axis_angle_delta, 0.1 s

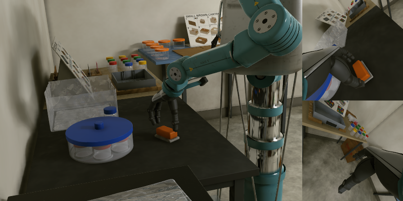R 356 -466 942, 0 0 -100, 100 0 0, 96, tips 15 -12 123, 21 106 124, 4 106 125. L 214 360 851, 0 0 -100, -96 28 0, 78, tips 15 1 124, 24 -92 126, 6 -92 126. Base. Camera -342 1220 1262, 55 -78 -31, -83 -56 -6

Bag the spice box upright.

right position: 0.0 0.0 0.0
left position: 1.5 1.6 3.6; rotation: -0.01 0.00 1.00 3.1; gripper: 7.9; thumb: 0.0 0.0 0.0; index: 0.0 -0.2 0.0; middle: 0.0 -0.1 0.0
